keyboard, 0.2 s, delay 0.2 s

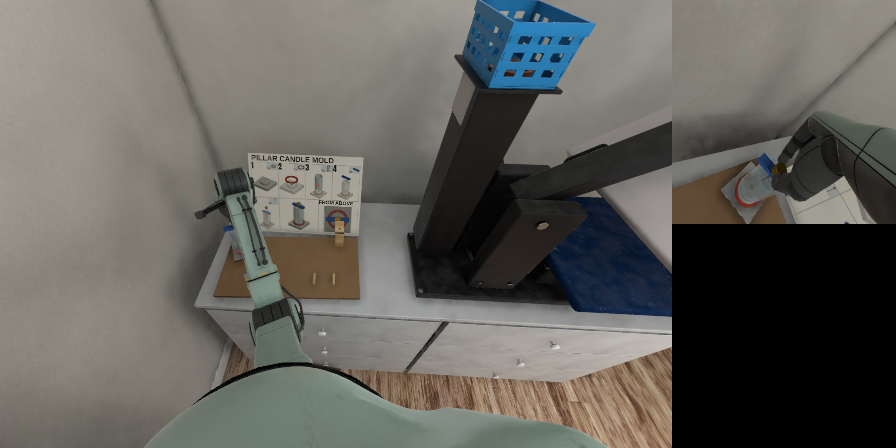R -335 639 578, 0 100 0, -59 -1 81, 7, tips 18 37 149, 22 73 150, 9 54 83, -14 50 74. Base. Camera 814, 0 75 66, 100 0 0

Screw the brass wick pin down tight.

> z6 thumb -6 1 0 index 6 0 -1
